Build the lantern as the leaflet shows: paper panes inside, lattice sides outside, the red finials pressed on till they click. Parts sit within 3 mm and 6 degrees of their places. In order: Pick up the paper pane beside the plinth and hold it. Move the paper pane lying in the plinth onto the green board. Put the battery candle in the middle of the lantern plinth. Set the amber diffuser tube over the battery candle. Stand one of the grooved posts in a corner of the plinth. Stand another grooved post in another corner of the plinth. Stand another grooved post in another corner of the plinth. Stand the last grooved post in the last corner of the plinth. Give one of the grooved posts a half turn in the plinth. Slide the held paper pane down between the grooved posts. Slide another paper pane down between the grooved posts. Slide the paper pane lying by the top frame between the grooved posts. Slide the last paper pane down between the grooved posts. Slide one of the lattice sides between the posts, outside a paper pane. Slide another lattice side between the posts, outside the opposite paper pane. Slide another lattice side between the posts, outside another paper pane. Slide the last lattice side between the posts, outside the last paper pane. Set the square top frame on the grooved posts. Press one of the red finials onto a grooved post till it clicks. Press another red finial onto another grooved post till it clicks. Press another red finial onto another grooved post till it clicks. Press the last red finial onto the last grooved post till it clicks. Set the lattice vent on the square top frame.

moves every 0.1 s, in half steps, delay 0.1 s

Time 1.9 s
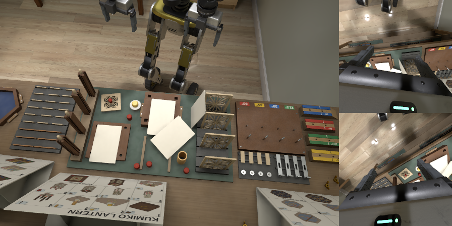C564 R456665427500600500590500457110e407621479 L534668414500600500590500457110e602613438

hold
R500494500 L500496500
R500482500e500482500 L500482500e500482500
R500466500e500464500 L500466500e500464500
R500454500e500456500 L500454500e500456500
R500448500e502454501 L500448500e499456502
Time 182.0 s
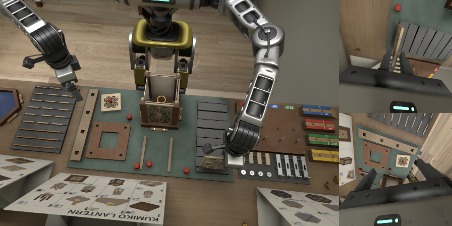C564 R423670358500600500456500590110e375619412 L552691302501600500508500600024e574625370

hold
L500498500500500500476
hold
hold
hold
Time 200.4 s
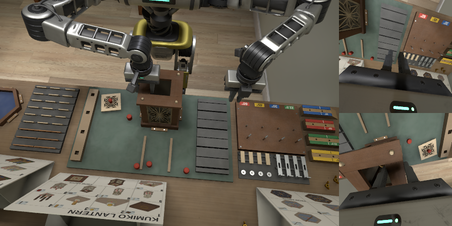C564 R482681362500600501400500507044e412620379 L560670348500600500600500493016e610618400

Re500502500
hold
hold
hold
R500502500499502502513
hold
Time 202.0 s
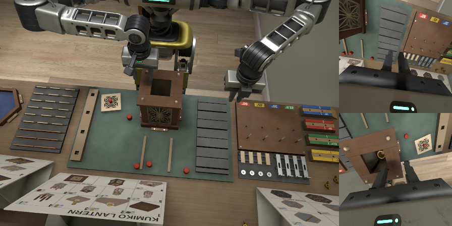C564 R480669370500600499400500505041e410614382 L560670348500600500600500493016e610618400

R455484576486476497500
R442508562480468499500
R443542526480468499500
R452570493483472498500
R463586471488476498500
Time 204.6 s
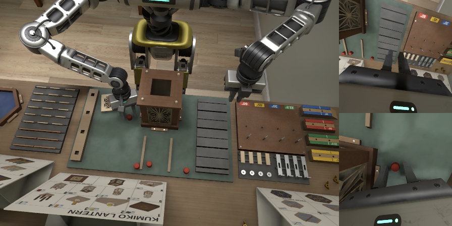C564 R462727357508597476406500466041e393647389 L560670348500600500600500493016e610618400

R500500500
R500500500500500500460
hold
hold
hold
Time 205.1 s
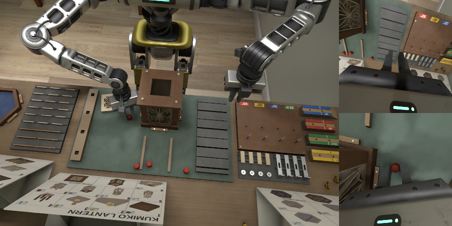C564 R462728356509596475406500465023e393647389 L560670348500600500600500493016e610618400

hold
hold
R496478486
R492454468
R485444442
R481444424
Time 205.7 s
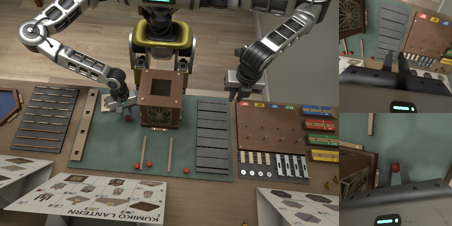C564 R461722352509596475406500465022e393644389 L560670348500600500600500493016e610618400

R481442415e510466489
R485438417e517464484
R490434420
R495430425
R502424428
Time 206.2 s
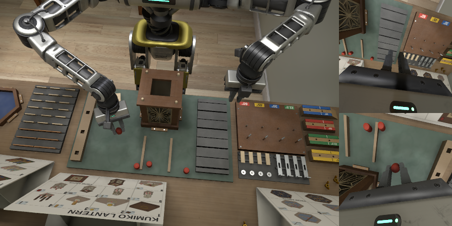C564 R457705330509597476406500465022e396636386 L560670348500600500600500493016e610618400

R507420436
R517414450
R530410468
R543416500
R549426531
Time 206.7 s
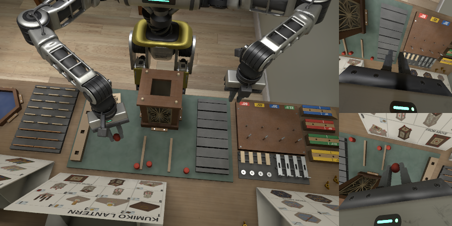C564 R462682317509597475406500465022e405627381 L560670348500600500600500493016e610618400

R551444558
R550462576
R546478588e495470509
R538488590
R529498578
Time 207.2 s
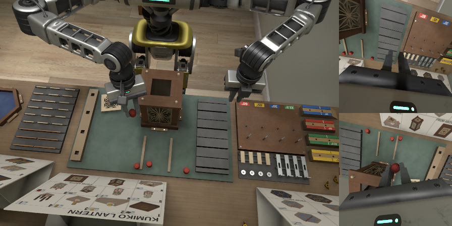C564 R475670335509596475406500465022e406618382 L560670348500600500600500493016e610617400

R523504564
R517504550
R513504539
R507508524
R505514512
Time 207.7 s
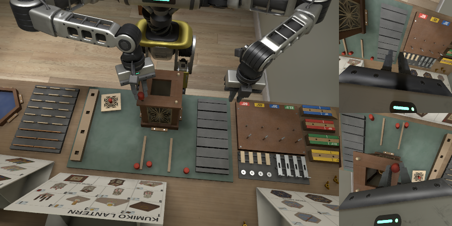C564 R480671350509596475406500465022e406616383 L560670348500600500600500493016e610617400

hold
R499504502
hold
R500500500
hold
hold
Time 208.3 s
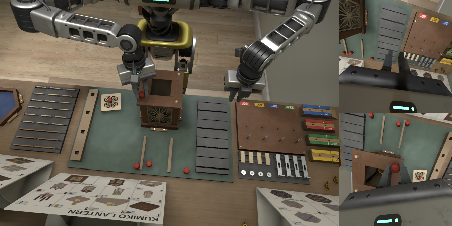C564 R481672351509596475406500465022e406616383 L560670348500600500600500493016e610617400

hold
R500504500
R501510498
R501512498
R500510500
R500510500
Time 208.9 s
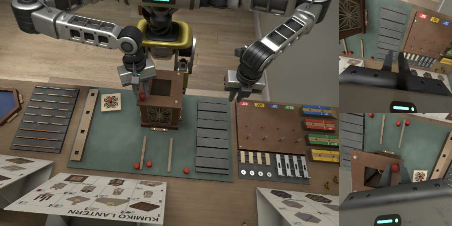C564 R481674351509597475406500465022e406617382 L560670348500600500600500493016e610617400

R500510500
R500510500
R500510500
R500510500
R500512500
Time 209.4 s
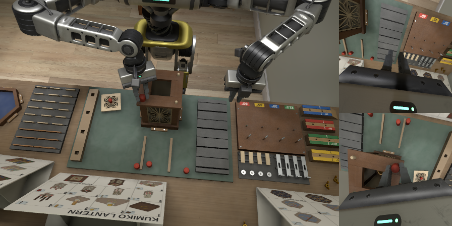C564 R481677351509596475406500465022e406618382 L560670348500600500600500493016e610617400

R500514500
R500518500
R499522502
R499528502
R497530501
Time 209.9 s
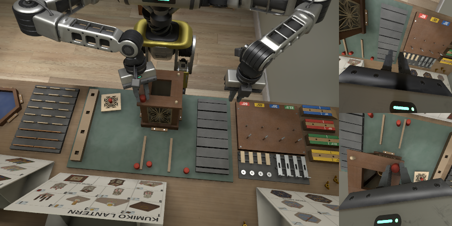C564 R481677351510596474406500465023e406619382 L560670348500600500600500493016e610617400

R497530501
hold
R500502500502500501500
hold
hold
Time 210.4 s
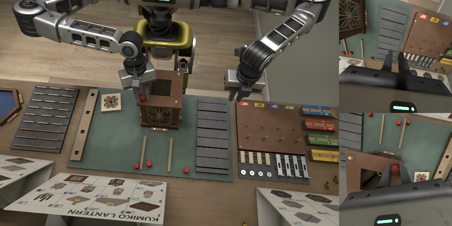C564 R481679351510596474406500465022e406620382 L560670348500600500600500493016e610617400

hold
hold
hold
R499502502502500501516
hold
hold
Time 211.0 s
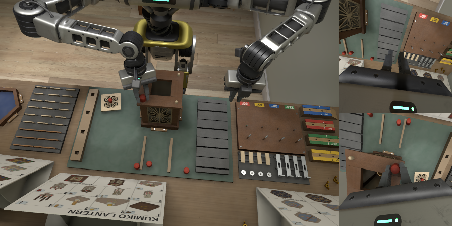C564 R481678351509596475406500465033e406620382 L560670348500600500600500493016e610617400

hold
hold
hold
R496470507
R494442508500498500503
R490434485494486494500
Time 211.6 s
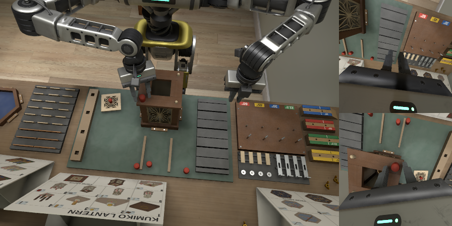C564 R480674352509596475406500465038e406618382 L560670348500600500600500493016e610617400

R486452459488472489500
R479498437483464484500
R476542426482462483500
R476568426483464484500
R478576430485468485500
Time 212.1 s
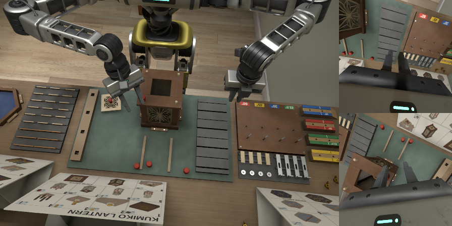C564 R476672338528591468420504440041e396623387 L560670348500600500600500493016e610617400

R480580435486470488500
R483582439486472488500e490556506
R484582440486472488500e503556499
R486584441486474488500e512560495
R490586443488474489500 L500502500
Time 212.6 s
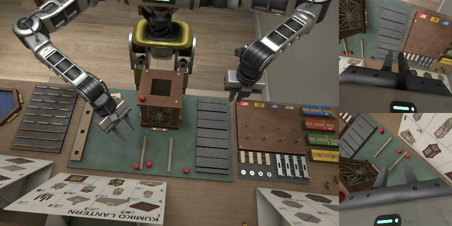C564 R471694320547582468440503420041e393639388 L560670348500600500600500493016e610617400

R491586445488476489500
R494578452489480490500
R499570459491484491500
R507558470494490494500
R509544478
